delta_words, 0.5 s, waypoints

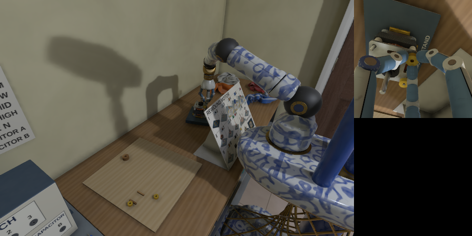R 189 569 1116, 1 100 1, 85 0 -52, 14, tips 0 -16 146, 13 7 146, -13 6 146. Base. Camera 681, 0 53 85, 100 0 0

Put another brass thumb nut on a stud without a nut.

R down 2 tipaway 0 open 8t500497500i503503501m496503500 B500500500
